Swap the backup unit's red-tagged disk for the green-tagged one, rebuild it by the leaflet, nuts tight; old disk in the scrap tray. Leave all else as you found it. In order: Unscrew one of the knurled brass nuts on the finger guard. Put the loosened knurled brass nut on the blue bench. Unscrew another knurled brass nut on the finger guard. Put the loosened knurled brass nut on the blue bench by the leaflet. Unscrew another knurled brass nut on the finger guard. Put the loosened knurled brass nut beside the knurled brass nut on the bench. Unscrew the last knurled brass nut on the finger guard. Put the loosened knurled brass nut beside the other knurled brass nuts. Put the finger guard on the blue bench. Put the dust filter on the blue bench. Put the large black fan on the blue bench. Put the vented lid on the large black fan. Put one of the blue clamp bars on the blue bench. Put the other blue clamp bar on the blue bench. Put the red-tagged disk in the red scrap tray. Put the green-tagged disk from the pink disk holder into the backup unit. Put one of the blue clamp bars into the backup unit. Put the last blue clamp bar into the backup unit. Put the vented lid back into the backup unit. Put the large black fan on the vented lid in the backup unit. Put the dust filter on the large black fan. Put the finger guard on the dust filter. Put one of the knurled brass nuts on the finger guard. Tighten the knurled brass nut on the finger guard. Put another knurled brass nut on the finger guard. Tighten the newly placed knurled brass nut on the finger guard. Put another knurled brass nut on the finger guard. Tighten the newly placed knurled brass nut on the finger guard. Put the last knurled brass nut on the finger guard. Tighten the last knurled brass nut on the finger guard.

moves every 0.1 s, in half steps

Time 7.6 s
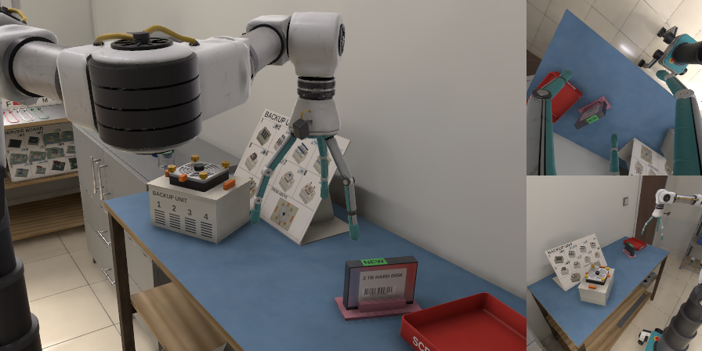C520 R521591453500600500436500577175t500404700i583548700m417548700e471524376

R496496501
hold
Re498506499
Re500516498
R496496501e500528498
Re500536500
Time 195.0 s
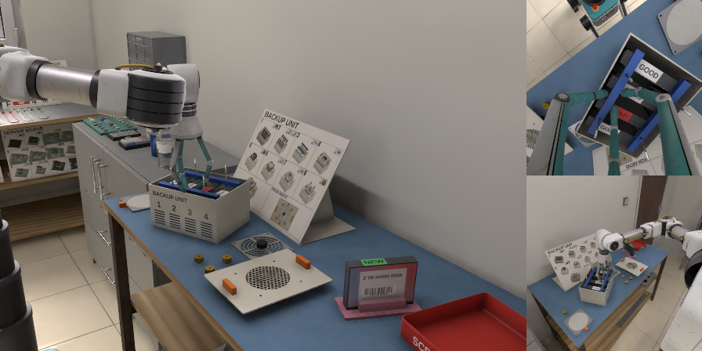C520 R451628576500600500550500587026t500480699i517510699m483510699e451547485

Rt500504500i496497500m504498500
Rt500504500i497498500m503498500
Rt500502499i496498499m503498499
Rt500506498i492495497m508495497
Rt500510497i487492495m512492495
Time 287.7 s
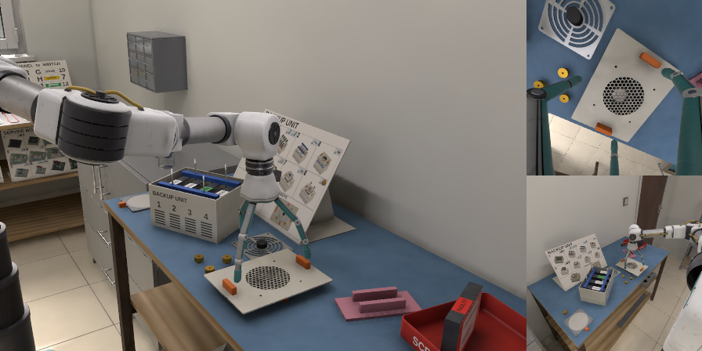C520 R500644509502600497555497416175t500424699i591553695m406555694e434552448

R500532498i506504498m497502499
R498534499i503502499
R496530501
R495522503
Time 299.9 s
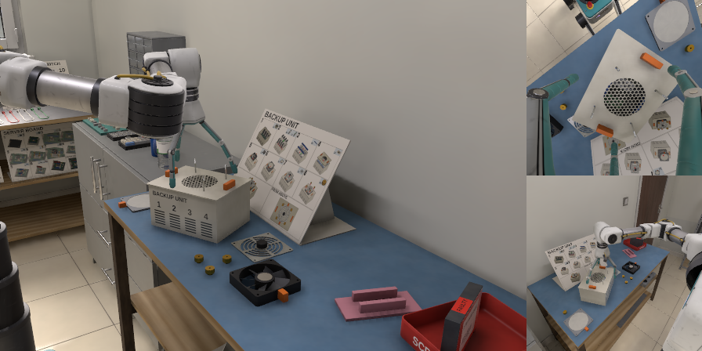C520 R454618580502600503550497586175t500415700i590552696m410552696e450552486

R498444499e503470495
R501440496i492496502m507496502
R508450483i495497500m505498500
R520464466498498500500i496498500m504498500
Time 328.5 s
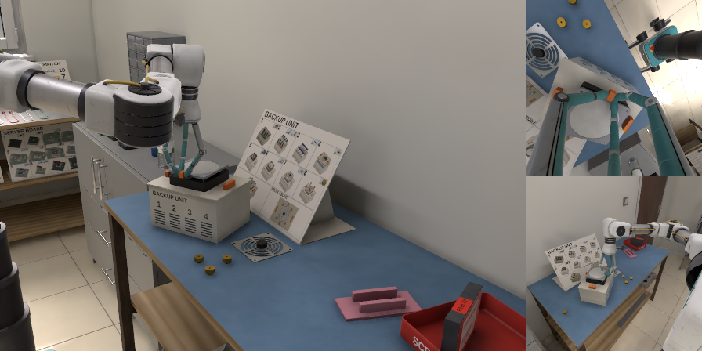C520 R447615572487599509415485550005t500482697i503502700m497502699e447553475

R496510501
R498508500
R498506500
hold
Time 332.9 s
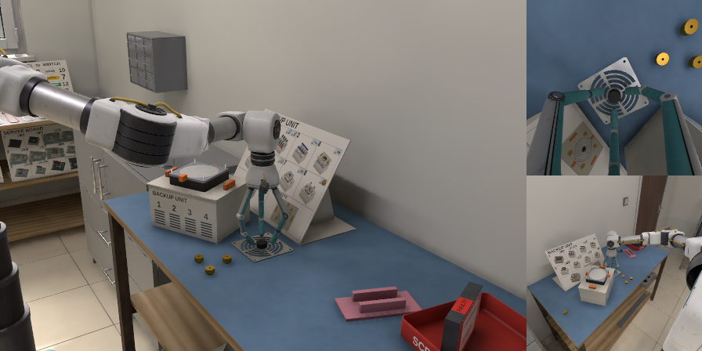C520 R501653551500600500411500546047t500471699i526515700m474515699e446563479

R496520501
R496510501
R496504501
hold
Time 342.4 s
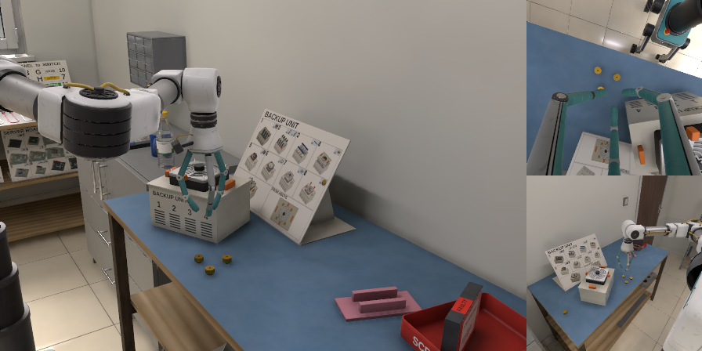C520 R467627533499600500470500595034t500476699i520512700m479512700e434550448

R511598423500554498500e463500452
R508582436500546498500
R506562451500534498500
R503546464500524498500
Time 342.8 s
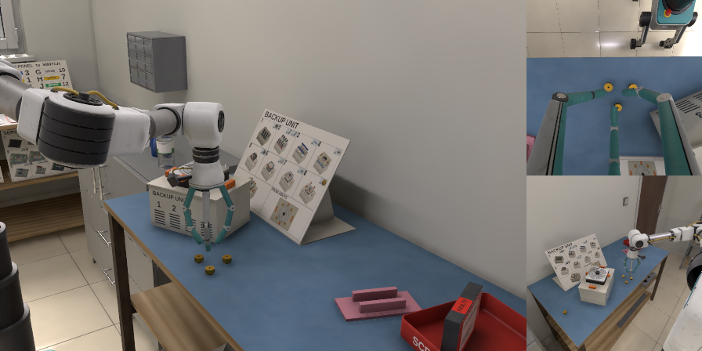C520 R469641522499600500495500600034t500476699i520512700m479512700e429551441

R502528477500516498500
R499516488500510500500
R499506494
hold
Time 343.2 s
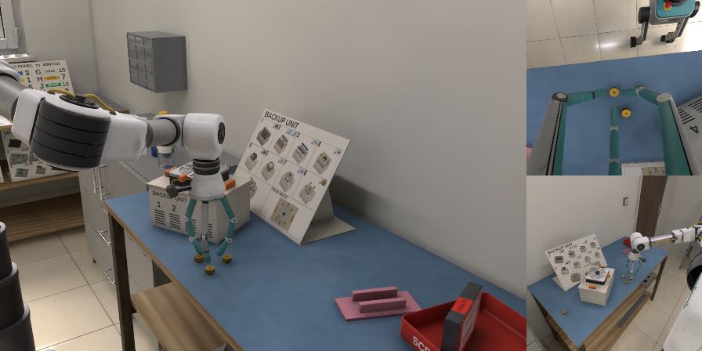C520 R470646518500600500505500600034t500476699i520512700m479512700e428551440

R498498500
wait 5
R499496502
hold
hold
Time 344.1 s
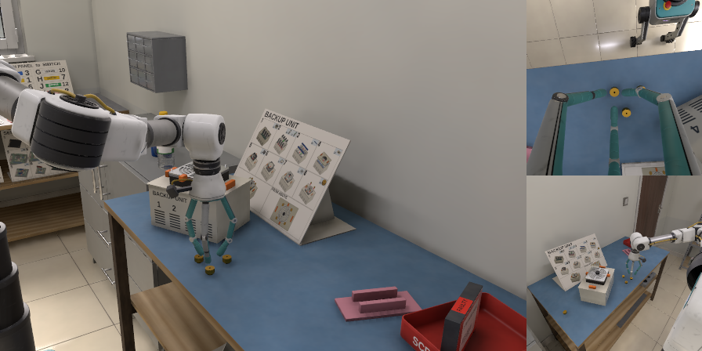C520 R470646518499600500505500600034t500476699i520512700m479512700e428551440

R496504501
R496514501
R496526501
R496534501
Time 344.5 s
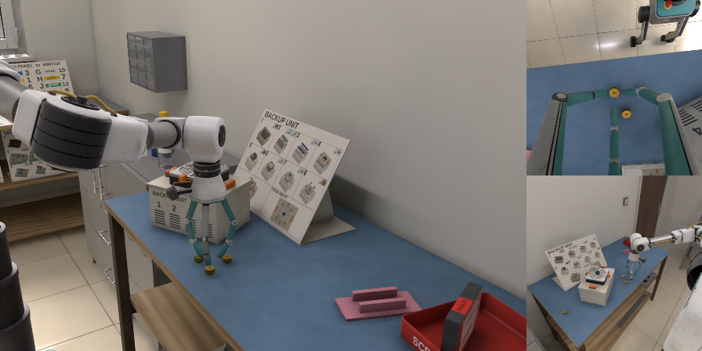C520 R470648518500600500505500600034t500476699i520512700m479512700e428552440

R496536501
R496534501
R498528500
R498520500
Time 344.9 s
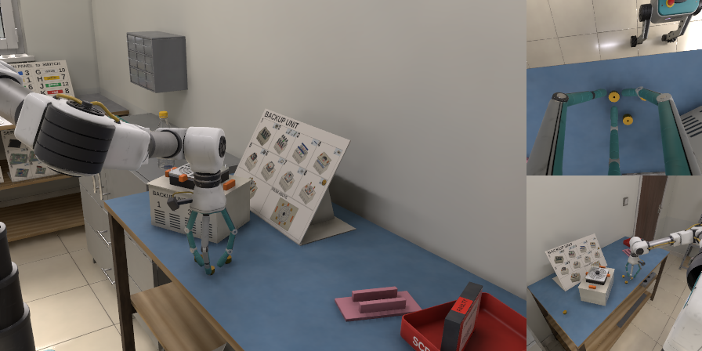C520 R470654518499600500505500600034t500476699i520512700m479512700e428554441

R496512501
hold
hold
hold
Rt500502500i498499500m503498500
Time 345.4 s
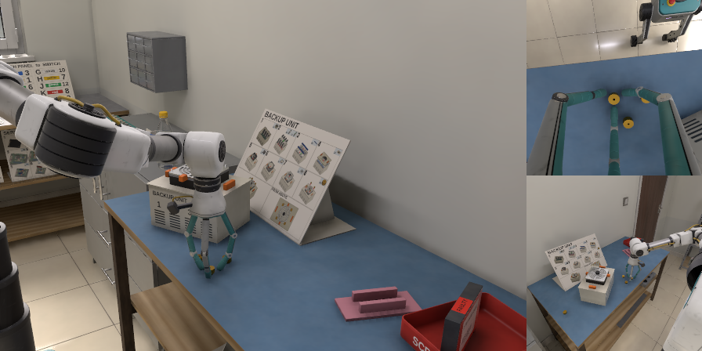C520 R470656518499600500505500600034t500476699i520512700m479512700e428555442

Rt500505500i496497500m505497500
Ri496497500m505497500
Rt500504500i496498500m505497500
Rt500504500i496498500
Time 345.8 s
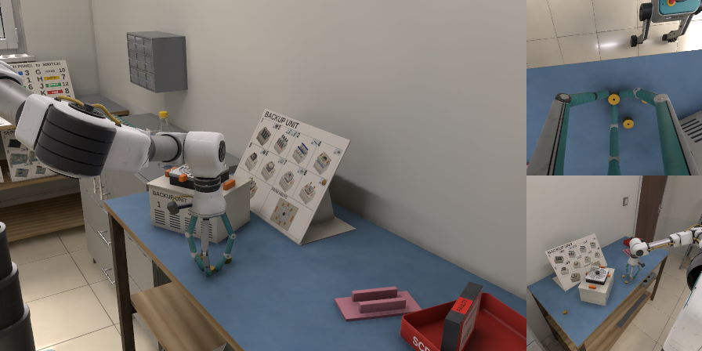C520 R470656518499600500505500600023t500482699i516509699m485508700e428555442

Ri496498499m504498499
Rt500508498i490494497m510494496
Rt500513495i484491493m517490492
R498496500t500514494i482490492m519489492
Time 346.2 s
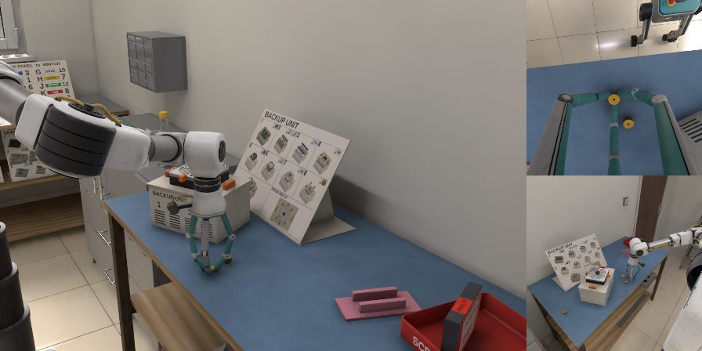C520 R470656518499600500505500600016t500485699i513507699m488507699e428555442

R498492500i483491493
R498488500t500512496i483491493
R498480500m518488492
R498474500i482491493
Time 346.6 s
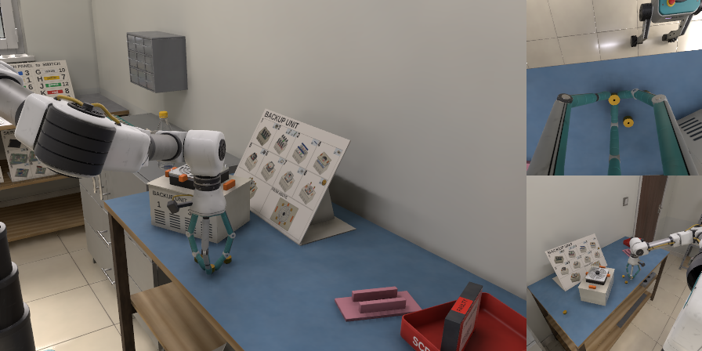C520 R470655518499600500505500600015t500486698i512506699m488508699e428554441

R496472501
R496472501
R496478501
R498482500
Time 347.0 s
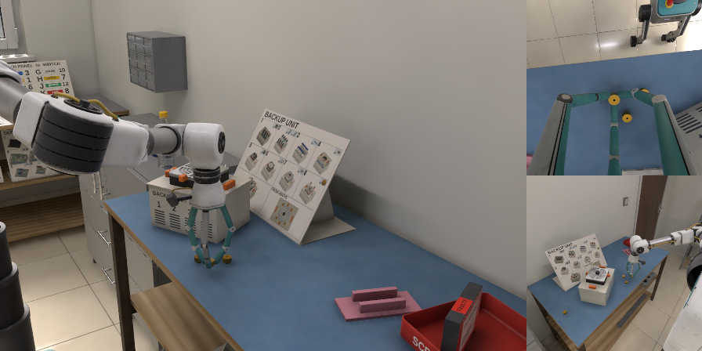C520 R470651518500600500505500600015t500486698i512506699m488507699e428553441

R498488500
hold
Ri482492493
hold
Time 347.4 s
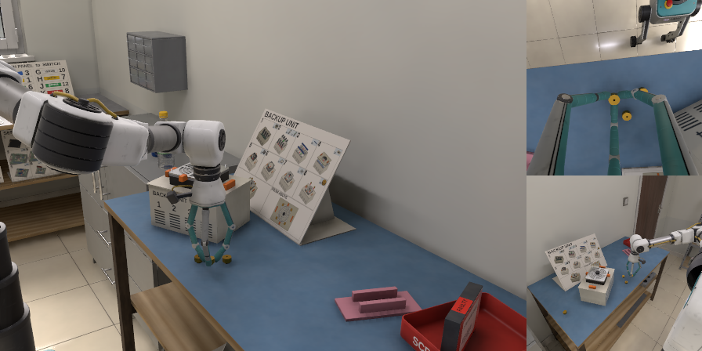C520 R470650518499600500505500600015t500486698i512507699m488507699e428553441

hold
R497484511500484498500
R495470522500466498500
R493452535500442498500
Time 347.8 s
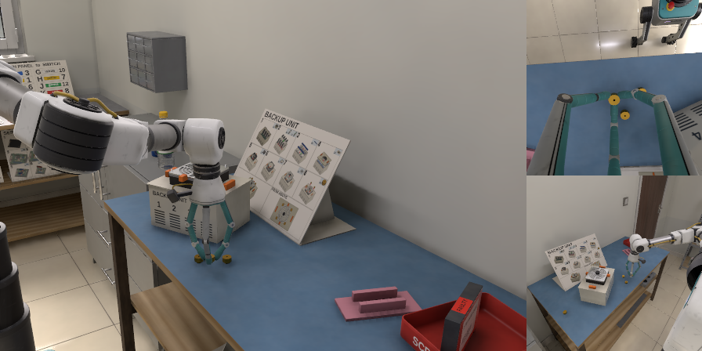C520 R470648519500600500498500600015t500486698i512507699m488507699e428553441

R489438546500422500500
R488424557500400500500
R486410568500384500500e526486530
R486400574500370500500e533482541
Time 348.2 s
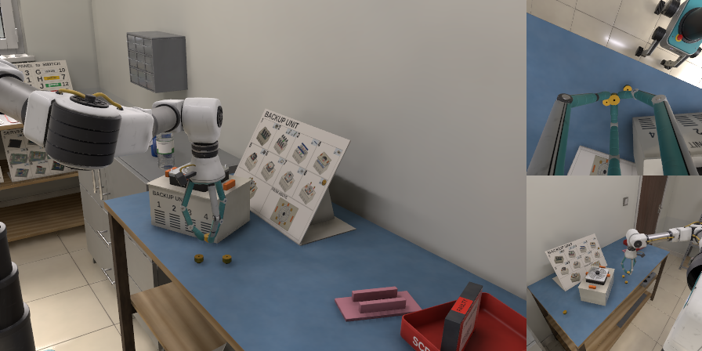C520 R469637528500600500450500587015t500486698i512507699m488507699e431552445

R486392580500364500500e537480548
R484392581500360500500e539482554
R484392581500360500500e540478560
R484400574500368500500
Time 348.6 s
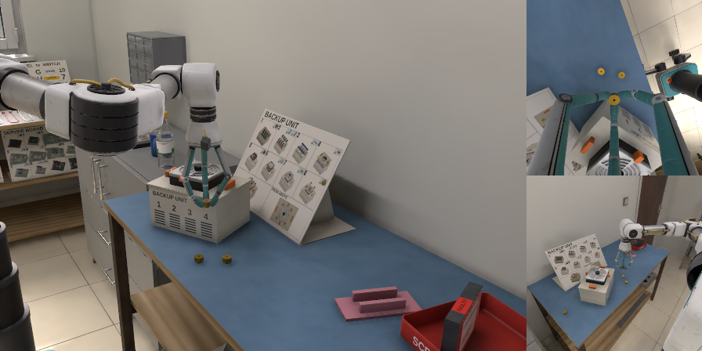C520 R467620541500600501404500527015t500486698i512507699m488507699e438549453

R486410568500378500500
R488432559500396500500
R489452552500408500500i482493493
R489474552500406500500
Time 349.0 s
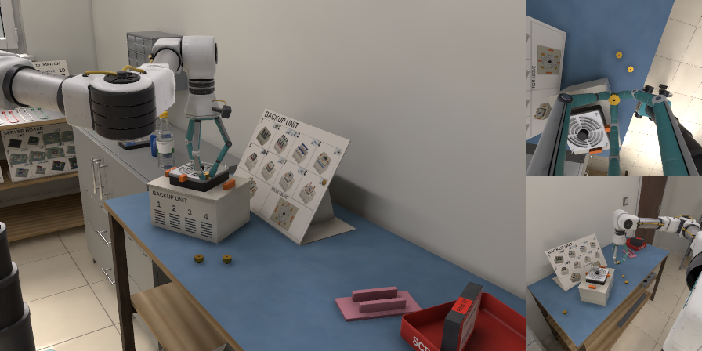C520 R465609550500600501404500470015t500486698i512507699m488507699e443546462

R488486559500398500500
R488496565500388500500
R488502567500384498500e520502555
R487506561500394498500
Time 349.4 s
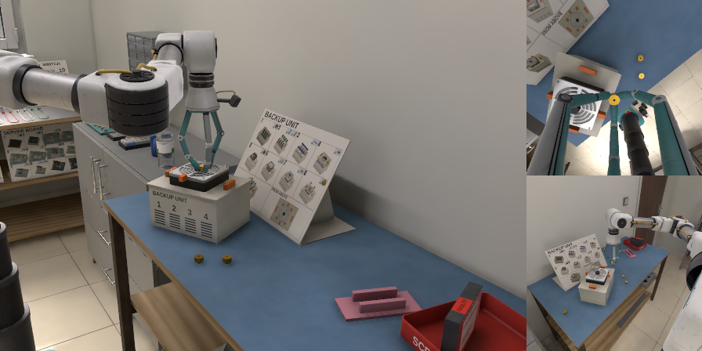C520 R464607559499600500436500423016t500486698i512507699m487507699e447547472

R489508552501410498500
R491512537502434500500
R494516524502456500500
R495518512
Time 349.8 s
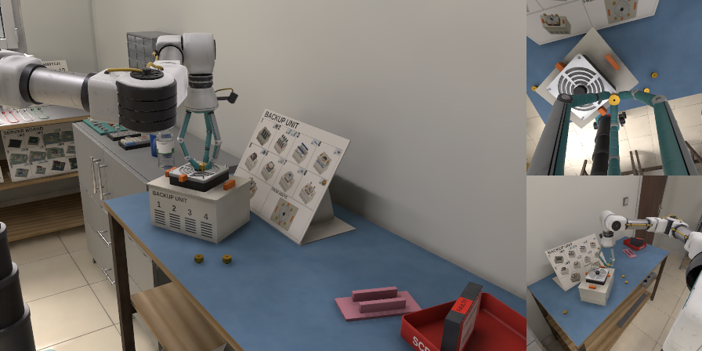C520 R463609568500600500480500402016t500486698i512507699m487507699e449547478

R495514505500490500500
hold
R496502501t500511497i482492493m519490492
hold
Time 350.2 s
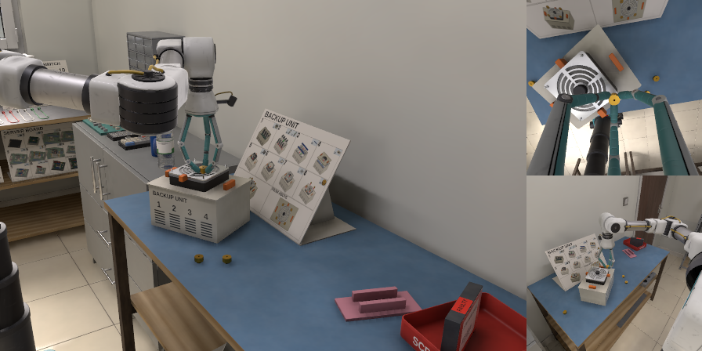C520 R463611569499600500487500401016t500486698i512507699m487507699e449548478

hold
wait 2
R498500500
R498502500
R498506500
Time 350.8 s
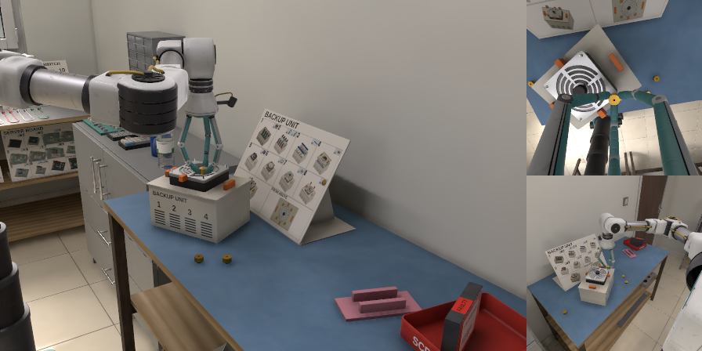C520 R463612568499600500487500401016t500486698i512507699m488507699e449549478

R496506501
R496508501
R496508501
R496510501
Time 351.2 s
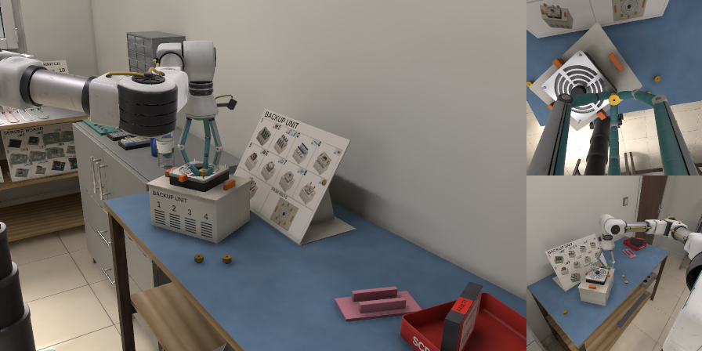C520 R462614568499600500487500401016t500486698i512507699m488507699e449549478

R498508500
R498506500
hold
hold
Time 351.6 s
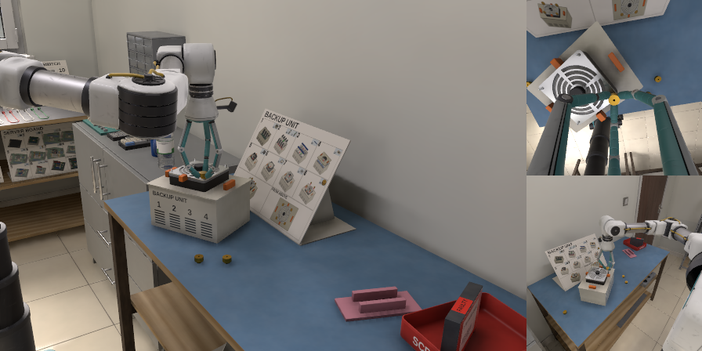C520 R462615568499600500487500401016t500486698i511507699m487507699e449550478

hold
R498498500500548500500
R498500500500598500500
R498500499500640500500
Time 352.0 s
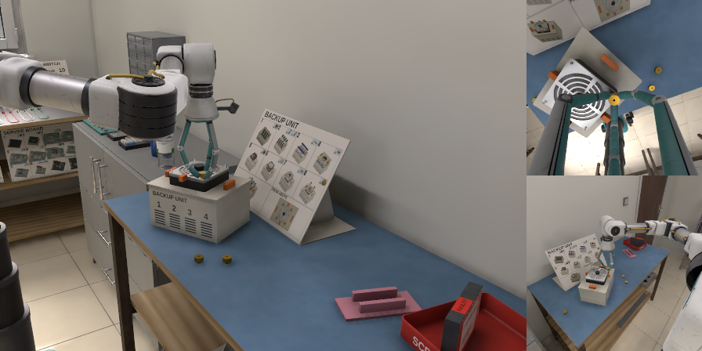C520 R462615568499600500458500409016t500486698i511507699m487508699e448550478

R498500499500654500500e497506497
R496500499500658500500
R496500499500658500500
R496500499500658500500e499504494
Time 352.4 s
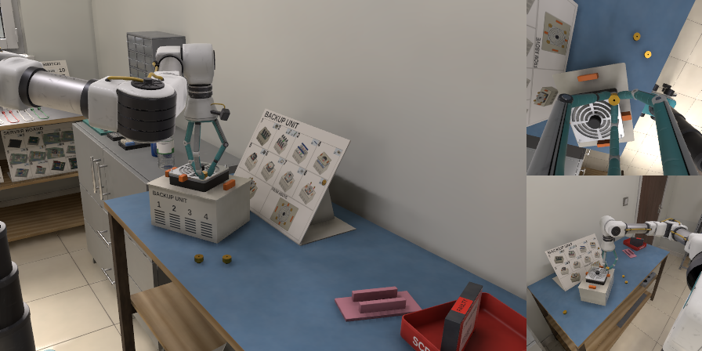C520 R462615568500600501403500475015t500486698i512507699m488508699e448552478

R496500499500658500500
R494498500500660500500
R494498500500660500500
R494500500500660500500
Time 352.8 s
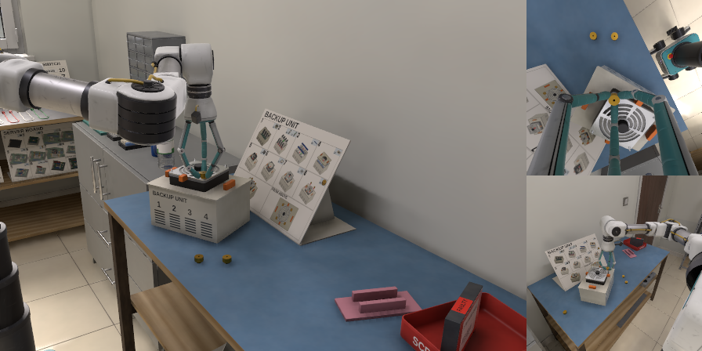C520 R462615568501600501414500550015t500486698i511507699m487508699e448553478

R494500501500658502500e499506502
R494500501500658502500
R494498501500658502500
R495498503500660500500
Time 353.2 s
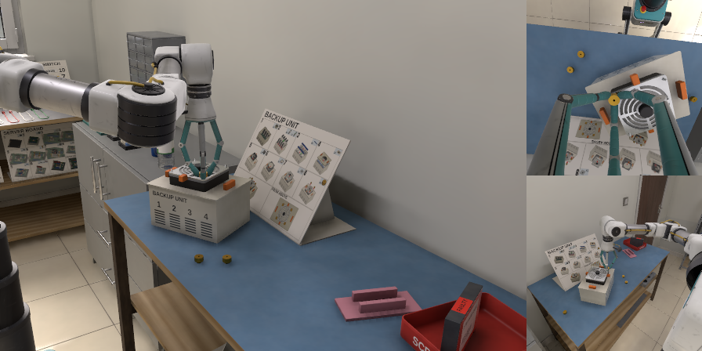C520 R462615568500600500496500600015t500486698i511507699m487508699e448554478

R495498503500660500500e500504500
R495498503500660500500
R497498503500658502500
R497498503500658502500
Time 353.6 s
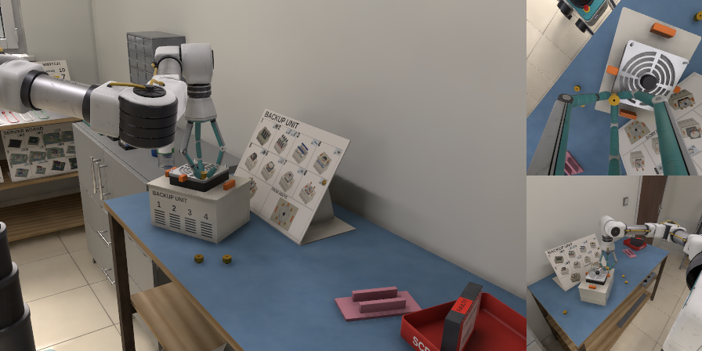C520 R462615569500600500575500566015t500486698i511507699m487508699e448555479

R497498503500658502500
R499498502500660500500
R499498502500660500500e498508500
R499498502500660500500
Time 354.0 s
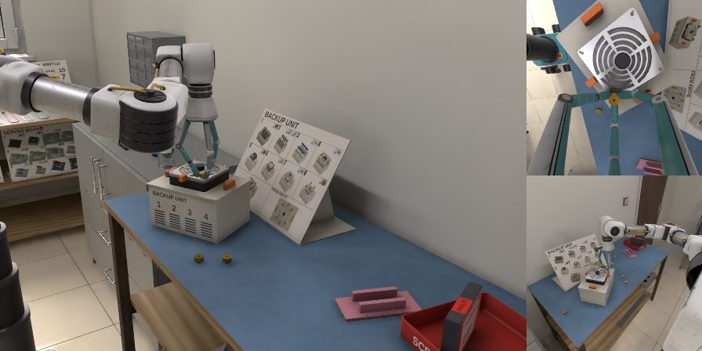C520 R462615569500600500598500483015t500486698i512507699m487508699e448557480

R499498502500660500500
R500498500500658500500e497508497
R500498500500650500500
R498498500500610500500
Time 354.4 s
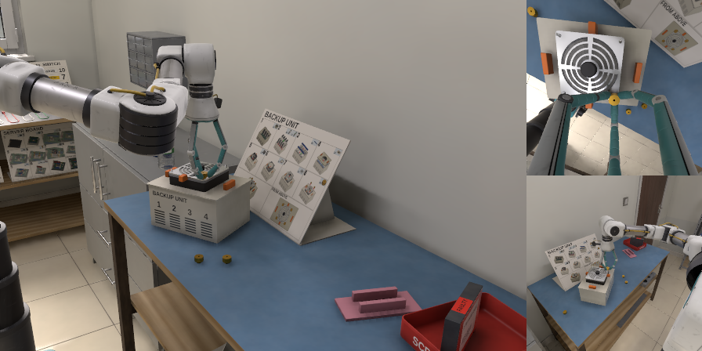C520 R462615569499600500550500414015t500486698i512507699m487508699e448558480

hold
R498498500500524498500
hold
hold
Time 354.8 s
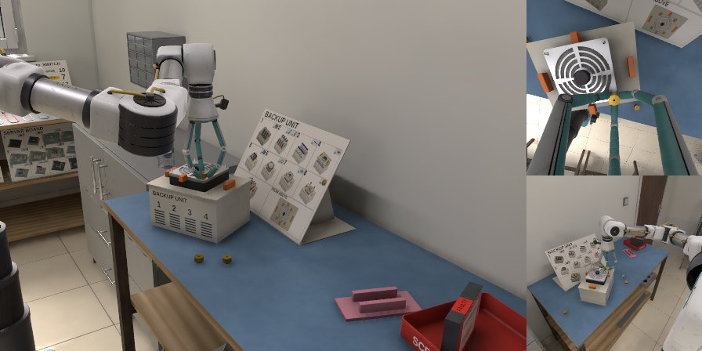C520 R462615569500600500534500406015t500486698i512507699m487508699e447558480

hold
Rt499505498i491496497m510494496
R498498500500490500500t500501500i500500501m501500500
R498498500500450500500t500499500i501501500m499501500
R498498500500402500500t500499500i501501500m499501500
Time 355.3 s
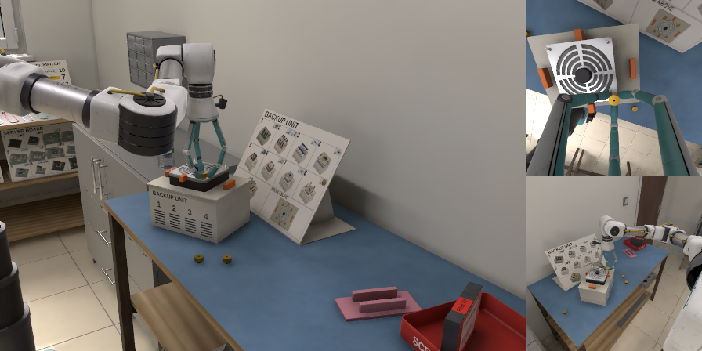C520 R462615569500600500547500412019t500484699i513508699m485509699e447558480

R496500501500364500500t500498500i502501500m499501500e501490496
R496498501500348500500t500498500i503501500m499501500
R496498501500342500500
R496496501500340500500t500498500i502501500m498501500
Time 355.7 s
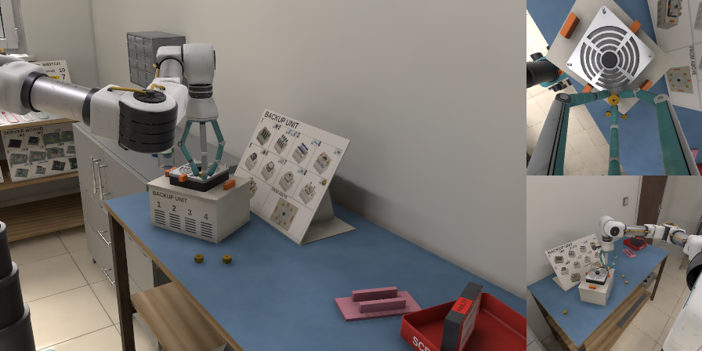C520 R462615569500600500597500475024t500482699i516509699m484510699e448557480

R496498499500340500500i502501500e500490494
R496496499500340500500t500498501
R496498499500340500500m499500500
R496496501500340500500i501500500
